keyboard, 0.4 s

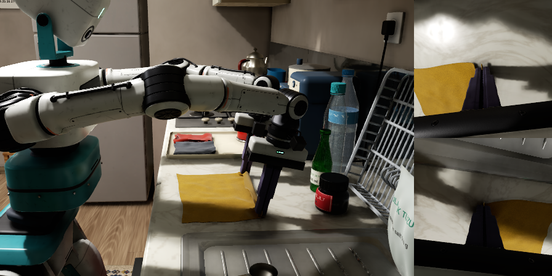R 132 423 821, -21 98 -2, -98 -21 -6, 2. L 118 423 1069, -20 98 -1, 98 20 5, 3. Base. Camera 446, 0 29 96, 100 0 0

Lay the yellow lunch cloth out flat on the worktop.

R> d1 f1 s2 j3 x1 L> d1 f2 w3 j1
